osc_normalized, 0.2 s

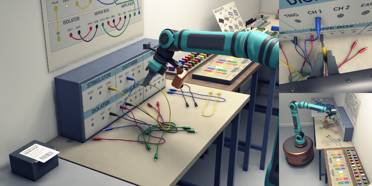R 681 27 162, 44 23 -87, 39 -92 -5, 10. Camera -421 1144 760, 66 -65 -38, -70 -71 -2

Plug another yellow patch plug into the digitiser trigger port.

[0.049, 0.207, 0.037, 0.044, 0.014, -0.125, 0.99]
